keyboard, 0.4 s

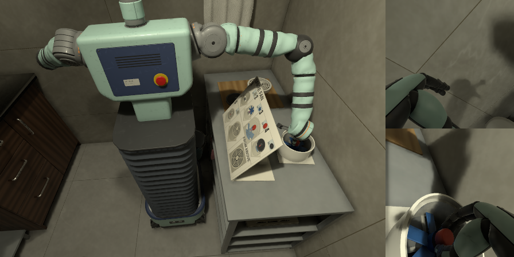R 455 751 568, 0 100 -1, 80 1 60, 25, tips 12 22 104, 22 58 105, 7 60 105. L -398 547 1029, 0 100 0, 9 0 -100, 81, tips 13 10 103, 18 -89 104, 3 -89 105. Base. Camera 817, -3 74 67, 100 4 0

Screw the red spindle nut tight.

R> q48 z10 thumb 1 -2 1 index -1 1 1 middle -1 0 0
